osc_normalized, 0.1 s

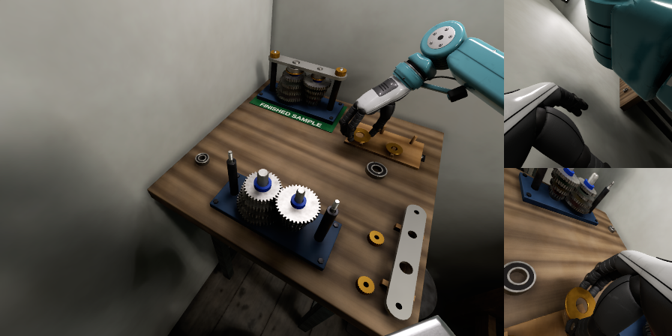R 528 -401 44, 0 0 -100, 14 99 0, 43, tips 15 17 124, 24 74 126, 6 74 125. L 151 360 206, 42 -23 -88, -77 42 -48, 96, tips 15 12 123, 21 -106 124, 4 -106 125. Base. Head -16 50. Camera 178 -21 432, 62 -18 -76, -27 -96 0

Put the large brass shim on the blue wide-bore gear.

[-0.050, 0.123, 0.056, 0.000, 0.000, 0.000, 0.41, 0.000, 0.000, 0.000, 0.000, 0.000, 0.000, 0.000, 0.000, 0.000, 0.000, 0.000, 0.000, 0.000, 0.000, 0.000, -1.00, 0.000, 0.000, 0.000, 0.000, 0.000, 0.000, 0.000, 0.000, 0.000, 0.000, 0.000, 0.000, 0.000, 0.000]
